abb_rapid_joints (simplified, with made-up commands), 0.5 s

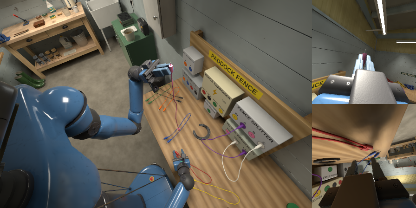R joints -29 -9 94 49 -51 115, 383 104 58, 22 79 -57, -96 27 0, 42. L joints 36 18 137 109 -66 -28, 432 234 664, 43 -76 49, -87 -49 0, 11. Torso joints 803. Base. Camera 277 -117 1024, 12 55 -83, 89 -42 -15
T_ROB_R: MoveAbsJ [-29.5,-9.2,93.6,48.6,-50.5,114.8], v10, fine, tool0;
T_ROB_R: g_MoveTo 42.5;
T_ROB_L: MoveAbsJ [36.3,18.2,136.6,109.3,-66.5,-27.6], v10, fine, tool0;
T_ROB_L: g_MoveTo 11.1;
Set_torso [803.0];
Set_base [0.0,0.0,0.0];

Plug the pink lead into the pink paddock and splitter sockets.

T_ROB_L: MoveAbsJ [35.9,33.9,134.5,102.5,-62.3,-13.1], v200, fine, tool0;
T_ROB_L: g_MoveTo 0.5;
Set_base [0.2,0.0,0.0];
